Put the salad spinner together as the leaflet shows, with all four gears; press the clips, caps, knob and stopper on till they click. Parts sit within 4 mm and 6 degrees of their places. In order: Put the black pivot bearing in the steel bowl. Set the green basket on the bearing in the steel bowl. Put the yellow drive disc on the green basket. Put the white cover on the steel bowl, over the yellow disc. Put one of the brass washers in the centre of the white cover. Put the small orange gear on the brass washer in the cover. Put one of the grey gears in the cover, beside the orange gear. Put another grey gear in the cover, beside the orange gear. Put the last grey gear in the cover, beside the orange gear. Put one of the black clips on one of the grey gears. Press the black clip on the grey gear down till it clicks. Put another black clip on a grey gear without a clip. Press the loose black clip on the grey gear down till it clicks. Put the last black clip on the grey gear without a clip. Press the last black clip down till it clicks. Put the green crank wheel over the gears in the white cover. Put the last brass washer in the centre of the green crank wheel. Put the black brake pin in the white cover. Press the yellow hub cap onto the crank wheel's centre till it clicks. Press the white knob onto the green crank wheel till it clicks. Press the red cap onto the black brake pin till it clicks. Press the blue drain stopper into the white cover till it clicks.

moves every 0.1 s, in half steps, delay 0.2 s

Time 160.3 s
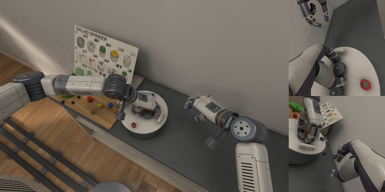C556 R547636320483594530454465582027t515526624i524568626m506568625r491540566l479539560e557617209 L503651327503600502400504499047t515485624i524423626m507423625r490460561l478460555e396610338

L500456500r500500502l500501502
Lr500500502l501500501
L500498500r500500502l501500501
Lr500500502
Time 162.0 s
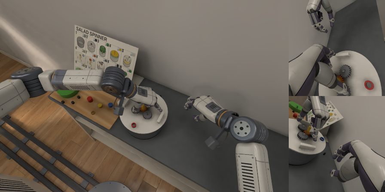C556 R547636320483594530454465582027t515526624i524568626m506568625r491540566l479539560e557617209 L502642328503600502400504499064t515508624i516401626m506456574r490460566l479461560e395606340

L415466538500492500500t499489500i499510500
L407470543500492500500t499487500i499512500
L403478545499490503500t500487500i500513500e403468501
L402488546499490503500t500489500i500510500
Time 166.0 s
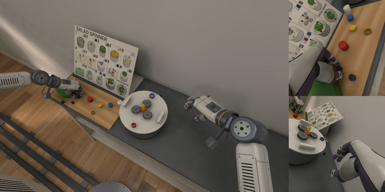C556 R547636320483594530454465582027t515526624i524568626m506568625r491540566l479539560e557617209 L404680373500600500406500466004t515468625i515440626m506457574r490460566l479461560e329590320

Lt501487496m500500497r500500497
L500498500m500500497r500500497l501499497
L500490500m500500497r500500497
L503476501m500500497r500500497l500500498
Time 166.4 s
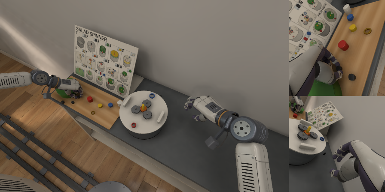C556 R547636320483594530454465582027t515526624i524568626m506568625r491540566l479539560e557617209 L404680373500600500406500466003t515467624i516441625m506456571r490460562l479461556e329590320

L519458496m500500497r500500497l500500498
L540444489
L561436481m500500497r500499498l500499498
L574434476
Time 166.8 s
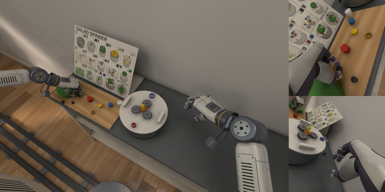C556 R547636320483594530454465582027t515526624i524568626m506568625r491540566l479539560e557617209 L408673372500600500406500466003t515467624i516441625m506456567r490460559l479460553e328588320

L583436475m500500497r500499498l500499498
L587436475
L589442474
L590446471t502488497m500499499r499498499l500499500
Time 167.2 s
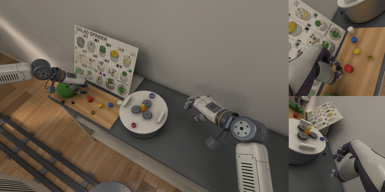C556 R547636320483594530454465582027t515526624i524568626m506568625r491540566l479539560e557617209 L424660367500600500406500466003t515467624i516441625m507456564r490459557l478459551e332588323

L593454469
L598458469e560524539
L600466470
L600472470
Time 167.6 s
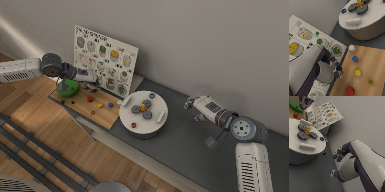C556 R547636320483594530454466582027t515526624i524568626m506568625r491540566l479539560e557617209 L442650361500600500406500466004t516467624i516441625m507455563r490457556l478458551e341593330

L604478468
L602482469
L603482466
L603482466
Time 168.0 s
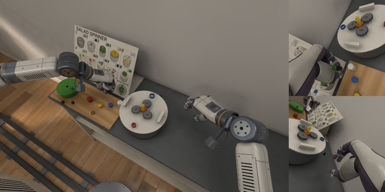C556 R547636320483594530454466582027t515526624i524568626m506568625r491540566l479539560e557617209 L463645355500600500406500466004t516467624i516441625m507455563r490457556l478458551e358599337

L604482468
L604482468
L604482468e606504510
L604482468e605498506
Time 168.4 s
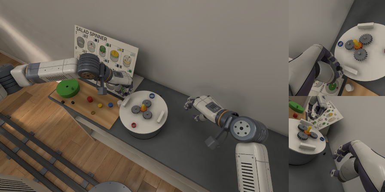C556 R547636320483594530454466582027t515526624i524568626m506568625r491540566l479539560e557617209 L484641348500600500406500466004t516467624i516441625m507455563r490457556l478458551e379604341

L604482468502500499500e607496500
L599486468e603496494
L575504475
L541524488
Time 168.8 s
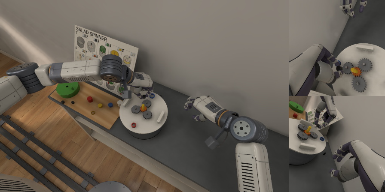C556 R547637320483594530454466582027t515526624i524568626m506568625r491540566l479539560e557617209 L504638342500600500406500466004t516467624i516441625m507455563r490457556l478458551e400603342

L513528495
hold
hold
hold
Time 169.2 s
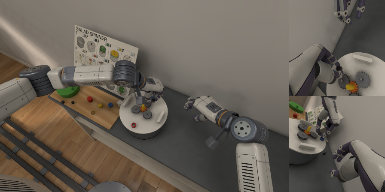C556 R547636321483594530454466582027t515526624i524568626m506568625r491540566l479539560e557617209 L510642340500600500406500466004t516467624i516441625m507455563r490457556l478458551e405605340

hold
L490502503
L479506508498500501500
L469508511
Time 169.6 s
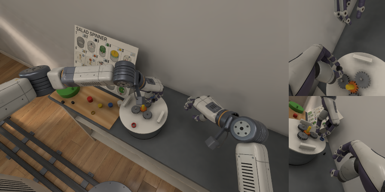C556 R547636320483594530454465582027t515526624i524568626m506568625r491540566l479539560e557617209 L510642340500600500406500466004t516467624i516441625m507455563r490457556l478458551e404605340

L465510511498500501500
L473512509
L482514506
L494514501
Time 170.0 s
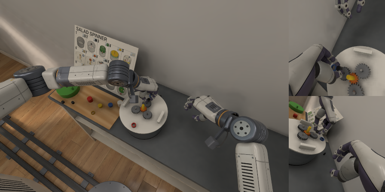C556 R547636320483594530454465582027t515526624i524568626m506568625r491540566l479539560e557617209 L503644342500600499406499466004t516467624i516441625m507455563r490457556l478458551e398606340

L498516501
L500516500
L500514500t501487496i502510497
L500510500
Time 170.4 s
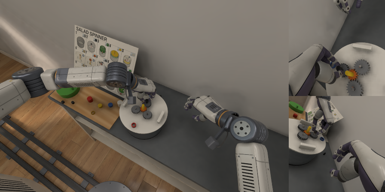C556 R547636320483594530454465582027t515526624i524568626m506568625r491540566l479539560e557617209 L502647342500600499406499466004t516467624i516441625m507455563r490457556l478458551e397607340

L500508500
hold
hold
hold
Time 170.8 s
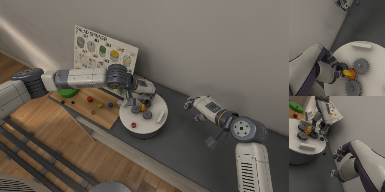C556 R547636320483594530454465582027t515526624i524568626m506568625r491540566l479539560e557617209 L502648342500600499406499466003t515466624i516441625m507455563r490457556l478458551e397608339

L500502500t501491497i501508497
Lt500497499i500503499
Lt500501500i500499500
L500498500t500503500i500497500
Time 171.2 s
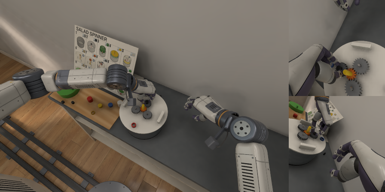C556 R547636320483594530454465582027t515526624i524568626m506568625r491540566l479539560e557617209 L502649342500600499406499466004t515467624i516440625m507455563r490457556l478458551e397608339

L501486502t500504500i500496500
L505472501
L520474507m500501503r500501502l500501502
L534488510502500499500t500501500i499498500m500501506r500501504l500501503
